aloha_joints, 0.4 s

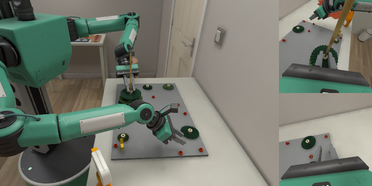R joints 78 34 -85 77 -123 41 32, 843 -168 84, 71 29 -65, 37 -93 0, 26. L joints 97 39 -104 119 -123 36 44, 572 3 144, 44 -63 -64, -82 -57 0, 18. Torso joints 545. Base. Camera 829 -668 591, -25 80 -55, 95 32 2
[1.690, 0.682, -1.816, 2.083, -2.146, 0.633, 0.765, 0.16, 1.362, 0.601, -1.477, 1.337, -2.146, 0.710, 0.555, 0.24, 0.545, 0.000, 0.000, 0.000]

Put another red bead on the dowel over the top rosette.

[1.694, 0.684, -1.816, 2.086, -2.142, 0.635, 0.763, 0.29, 1.346, 0.477, -1.472, 1.133, -2.139, 0.664, 0.514, 0.24, 0.545, 0.000, 0.000, 0.000]
